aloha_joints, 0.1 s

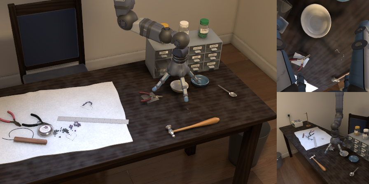R joints -131 2 91 9 -93 37, -197 242 72, 0 -1 -100, 8 100 -1, 150, tips 0 -112 127, 110 0 133, 0 114 129, -110 0 133. Torso joints 583. Base. Camera 554 1630 1202, -30 -74 -60, -93 36 2
[-2.287, 0.032, 1.592, 0.159, -1.628, 0.640, 1.00, 0.000, -0.112, 0.127, 0.110, 0.000, 0.133, 0.000, 0.114, 0.129, -0.110, 0.000, 0.133, 0.583, 0.000, 0.000, 0.000]

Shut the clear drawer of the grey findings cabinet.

[-2.344, -0.025, 1.635, 0.138, -1.607, 0.719, 1.00, 0.000, -0.113, 0.127, 0.114, 0.000, 0.129, 0.000, 0.114, 0.129, -0.114, 0.000, 0.129, 0.583, 0.000, 0.000, 0.000]
